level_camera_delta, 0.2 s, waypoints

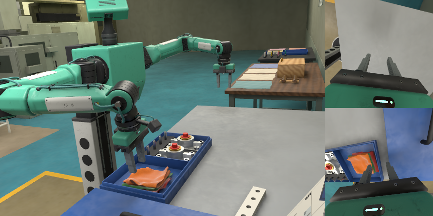R -100 372 751, 6 99 16, -43 17 -88, 43. L 323 346 1597, -1 100 1, 91 1 -41, 50. Base. Camera 526, -2 27 96, 100 7 0

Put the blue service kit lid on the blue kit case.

R503499459495501502500 L500500500 B500500500
